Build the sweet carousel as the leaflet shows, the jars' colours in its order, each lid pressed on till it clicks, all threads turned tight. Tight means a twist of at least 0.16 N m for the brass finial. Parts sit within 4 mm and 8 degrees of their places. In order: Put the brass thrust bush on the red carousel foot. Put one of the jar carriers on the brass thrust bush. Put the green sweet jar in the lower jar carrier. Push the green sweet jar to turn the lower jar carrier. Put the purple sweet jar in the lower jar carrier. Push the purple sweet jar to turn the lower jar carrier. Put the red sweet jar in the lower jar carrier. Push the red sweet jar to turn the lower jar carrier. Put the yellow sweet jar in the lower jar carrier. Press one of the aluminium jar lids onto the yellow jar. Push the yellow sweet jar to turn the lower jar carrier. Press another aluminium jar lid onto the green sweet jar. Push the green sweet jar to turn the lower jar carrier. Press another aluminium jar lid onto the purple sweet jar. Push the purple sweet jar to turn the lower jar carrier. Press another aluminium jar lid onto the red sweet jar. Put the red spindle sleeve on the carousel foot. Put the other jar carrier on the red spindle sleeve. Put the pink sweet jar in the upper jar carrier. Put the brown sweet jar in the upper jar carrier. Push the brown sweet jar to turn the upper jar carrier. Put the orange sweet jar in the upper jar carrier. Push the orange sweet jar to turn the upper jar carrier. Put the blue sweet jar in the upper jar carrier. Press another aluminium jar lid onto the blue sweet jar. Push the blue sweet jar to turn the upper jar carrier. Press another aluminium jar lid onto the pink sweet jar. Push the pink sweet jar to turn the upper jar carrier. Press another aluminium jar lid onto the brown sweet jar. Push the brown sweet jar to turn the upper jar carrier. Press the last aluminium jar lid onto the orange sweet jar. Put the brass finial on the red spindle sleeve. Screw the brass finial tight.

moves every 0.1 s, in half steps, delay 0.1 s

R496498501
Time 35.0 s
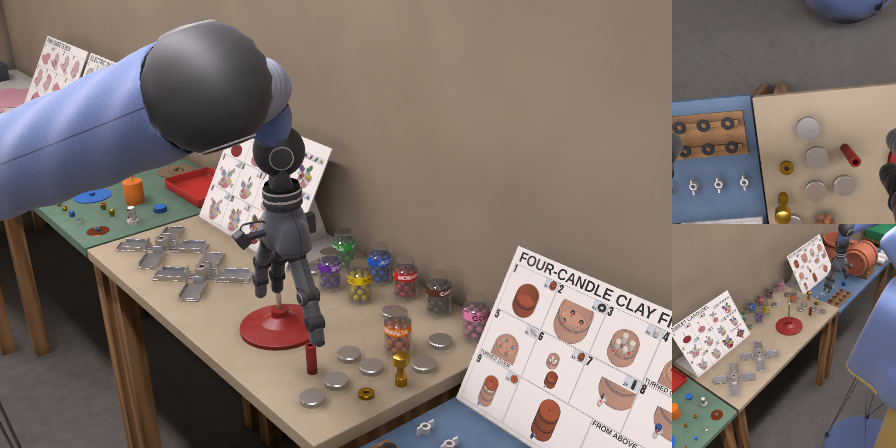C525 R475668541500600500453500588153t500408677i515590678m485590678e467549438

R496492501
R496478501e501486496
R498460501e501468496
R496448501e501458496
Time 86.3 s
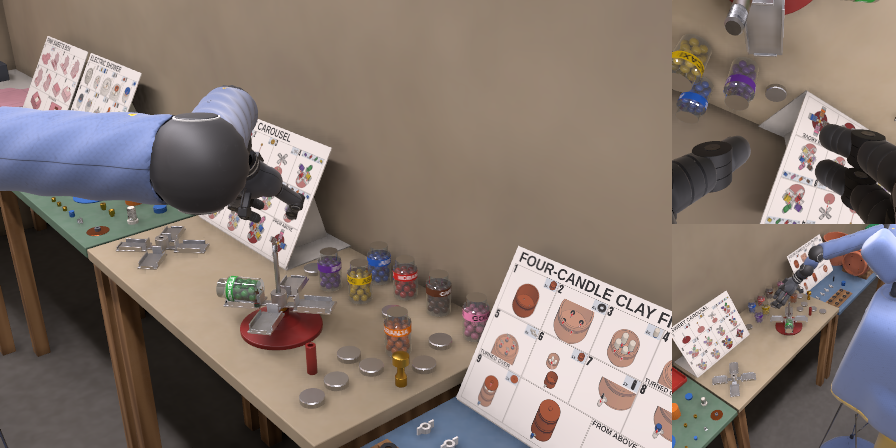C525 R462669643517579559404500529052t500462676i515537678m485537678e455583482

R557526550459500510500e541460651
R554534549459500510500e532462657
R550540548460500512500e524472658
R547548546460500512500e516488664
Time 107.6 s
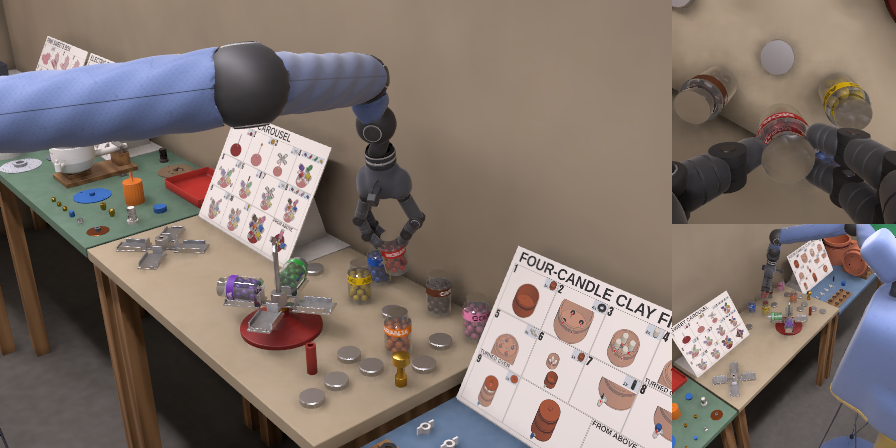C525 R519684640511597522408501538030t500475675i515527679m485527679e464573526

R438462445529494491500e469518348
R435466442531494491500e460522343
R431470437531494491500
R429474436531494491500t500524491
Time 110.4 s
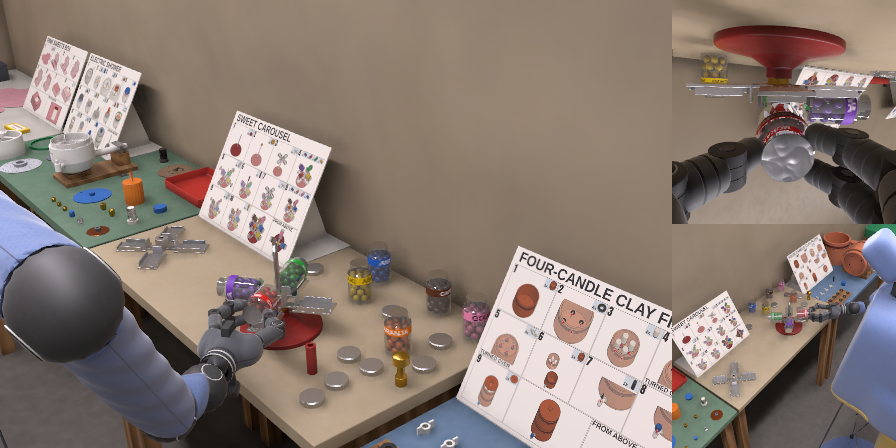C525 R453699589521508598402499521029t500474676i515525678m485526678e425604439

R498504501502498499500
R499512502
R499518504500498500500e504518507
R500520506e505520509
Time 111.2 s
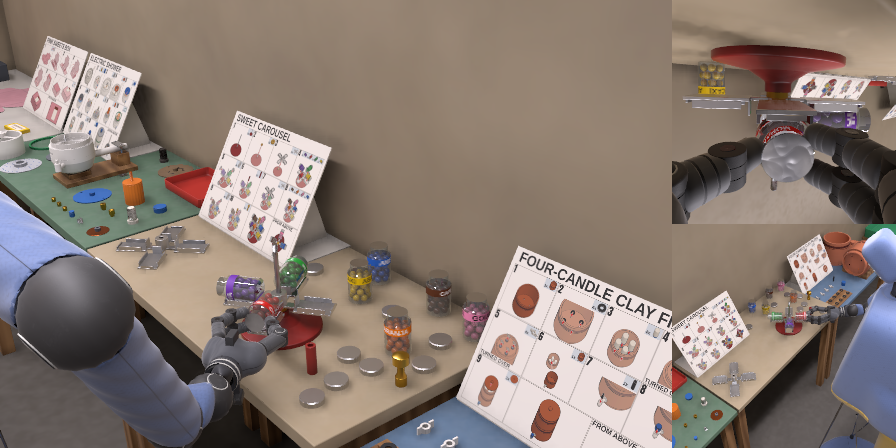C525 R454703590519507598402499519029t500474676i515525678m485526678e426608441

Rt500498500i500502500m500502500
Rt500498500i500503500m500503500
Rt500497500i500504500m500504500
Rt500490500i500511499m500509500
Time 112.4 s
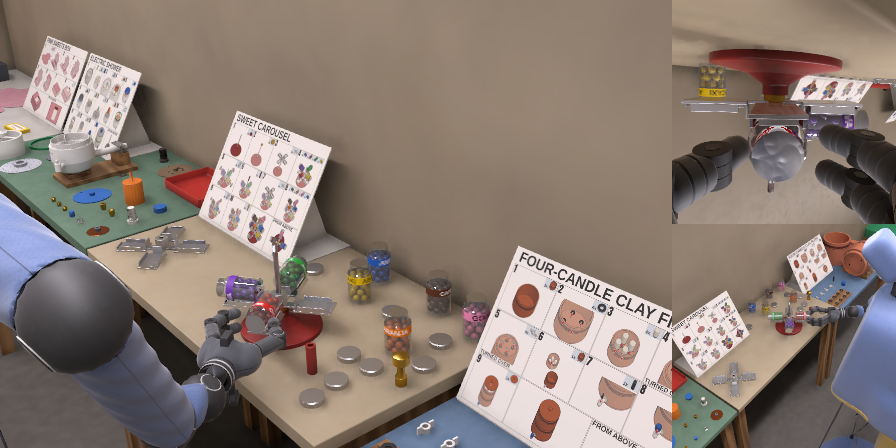C525 R451704590522507597403500522053t500462677i515536678m485537678e426609441

R436500517502512499500e498534507
R428498526e498534509
R423500537e505536517
R428498546e512538528
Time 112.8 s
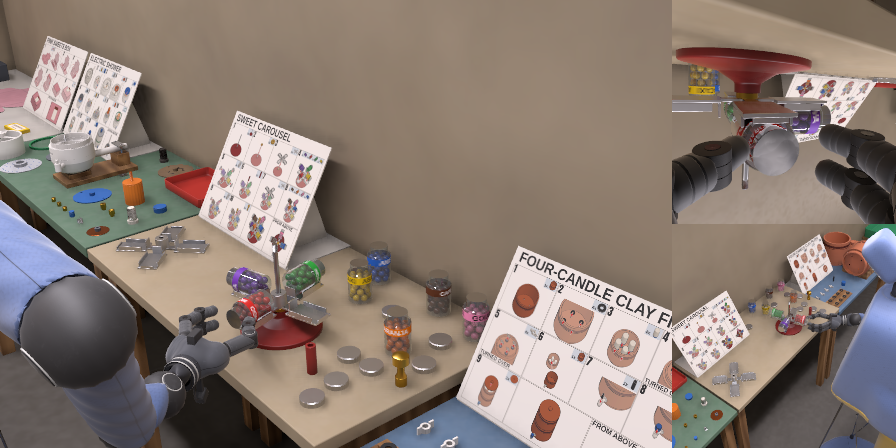C525 R438704594529506596404500529053t500461677i515536678m485537678e426615442

R436498557500500500500e517544537
R444496565e521546544
R453498573e525546549
R462498576e525546555
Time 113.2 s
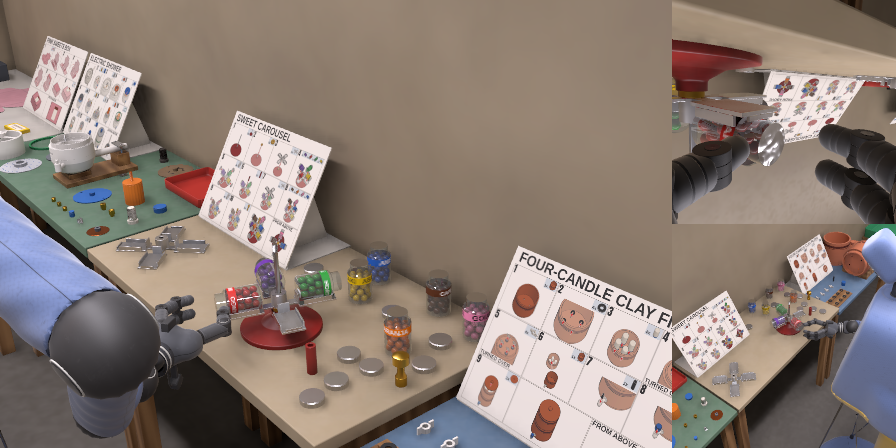C525 R426704607529506595404500529053t500461677i515536678m485537678e430624450

R476498572e525540555
R485496563
R492496544
R495496526
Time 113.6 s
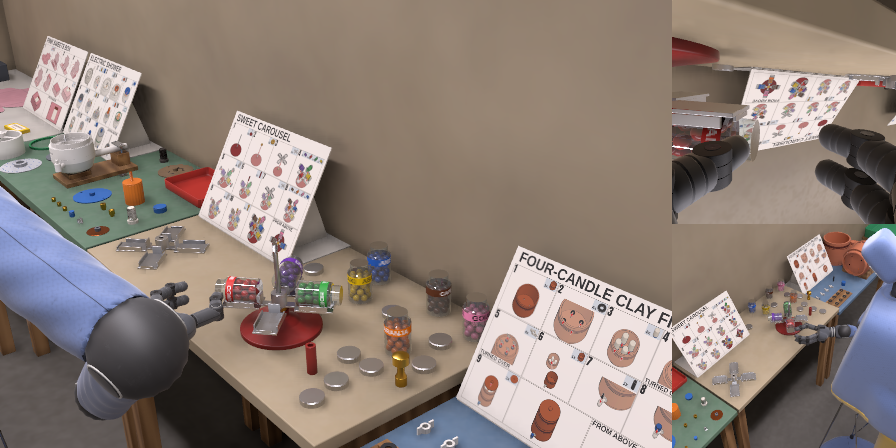C525 R422704621529506595404500529053t500461677i515536678m485537678e435633461

R497498511
hold
R498498501
hold
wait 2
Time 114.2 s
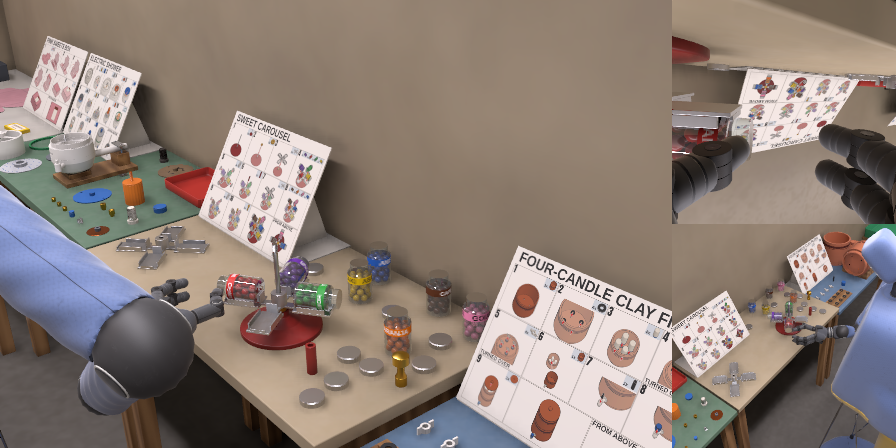C525 R421704623529506595404500529053t500461677i515536678m485537678e436635464

hold
R496496499
hold
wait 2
R502484491
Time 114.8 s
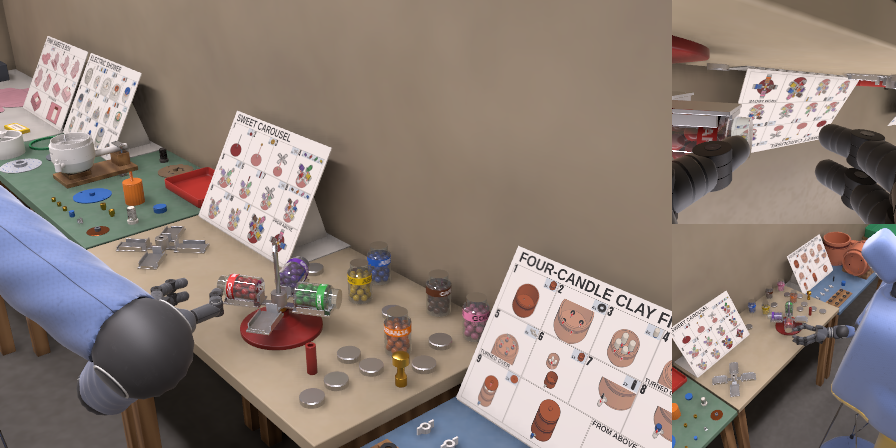C525 R421704623529506595404500529053t500461677i515536678m485537678e436634464

R509464483
R524438482496500501500
R538420489488500503500
R550412500479500506500e479402429
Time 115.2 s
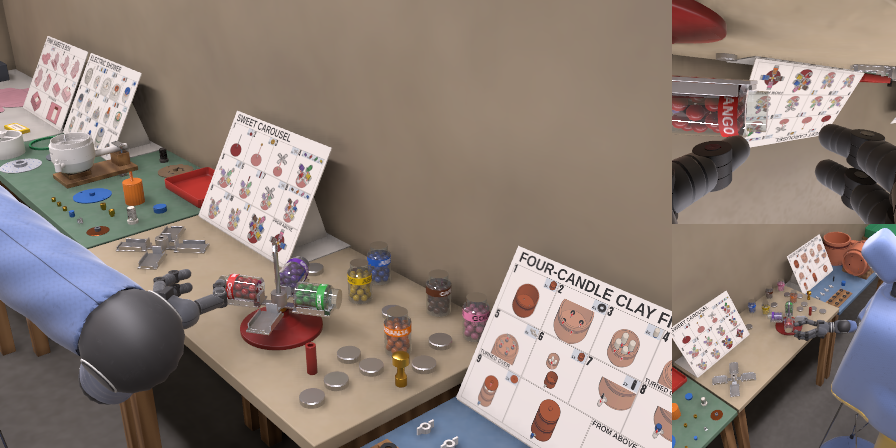C525 R425696620529508595404500530053t500461677i515536678m485537678e434628458

R554416507471498509500e466412427
R553426511467498510500e468426441
R550436512467498510500
R550442514469500509500
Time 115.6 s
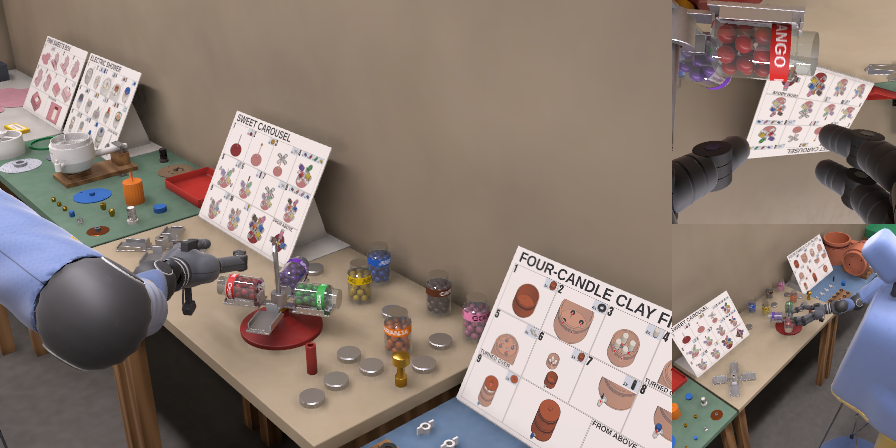C525 R436680621528529592404500529053t500462677i515536678m485537678e430611445

R553446518469500509500
R556450519467498510500
R561452522465498510500
R564456525465500510500
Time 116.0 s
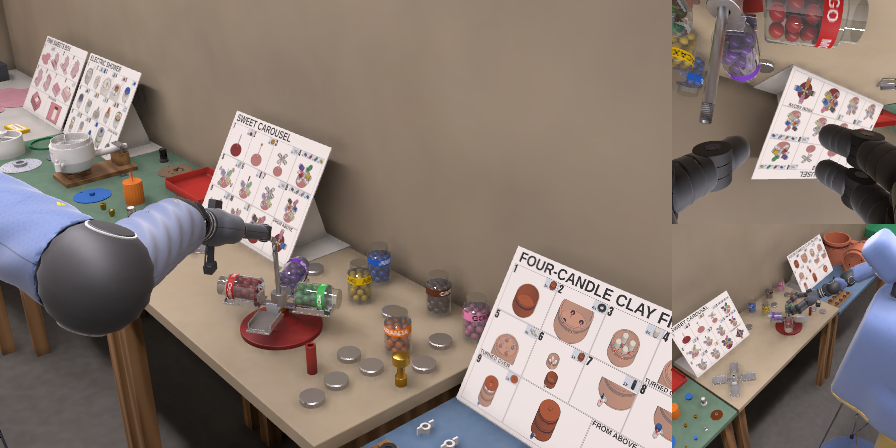C525 R448670625525549583404500529053t500462677i515536678m485537678e432601446

R569464529464500511500e561458578
R577472533462500511500e569452598
R582484536460500512500
R582496538460500512500
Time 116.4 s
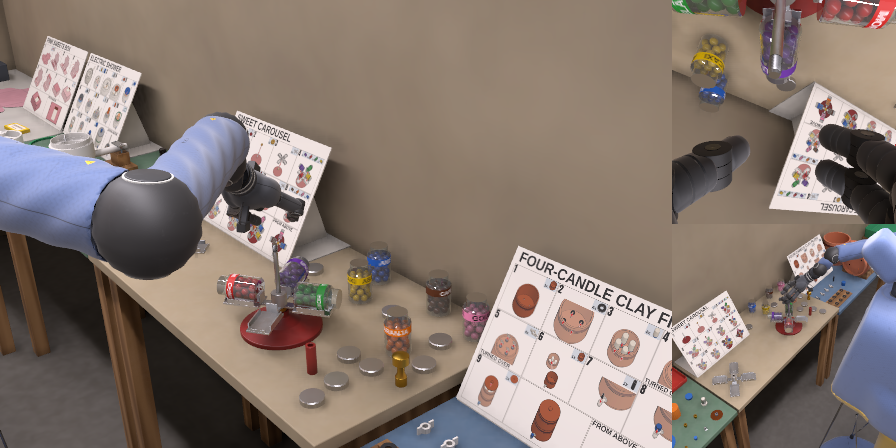C525 R467665631520572566404500529053t500462677i515536678m485537678e447590466

R578508537460500512500
R576520538460500512500
R572532539460500512500
R570540538459502510500e547470657
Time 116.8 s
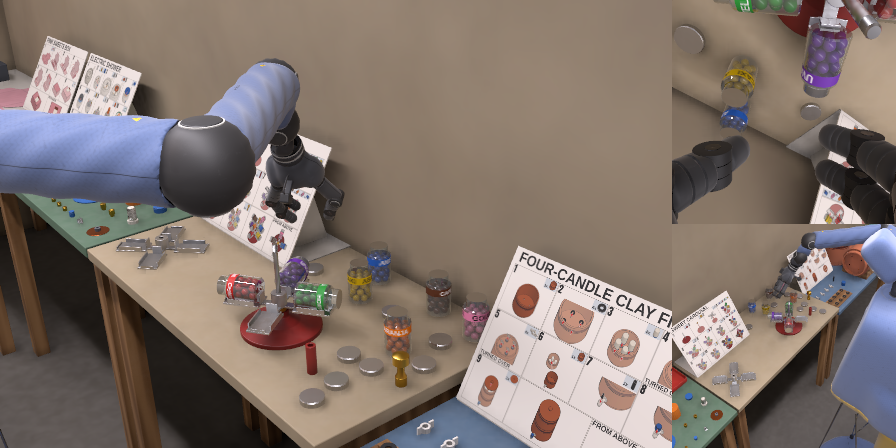C525 R482668637514587547404499529053t500462677i515536678m485537678e456585486

R565548537459500510500e539470658
R563552536459500510500
R553562532461500509500e521484667
R546566530463500509500e510474672
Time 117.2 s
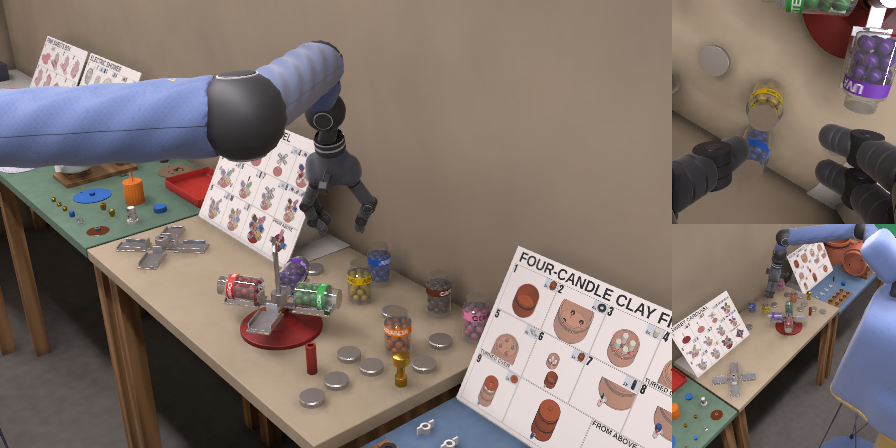C525 R496679643505598521404499529053t500462677i515536678m485537678e464580517

R536556523469500507500e501478650
R522544517476500505500e496486618
R509526508486500502500e494486579
Re497496540
